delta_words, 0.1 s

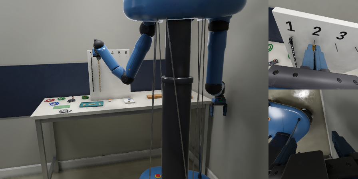R 630 556 1488, -4 99 -15, 99 5 11, 94. L -299 124 1722, -18 47 86, 98 0 20, 7. Base. Camera 1283, 0 23 97, 100 2 0

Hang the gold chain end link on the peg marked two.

L left 1 down 1 away 6 tipaway 0 close 7 B500500500
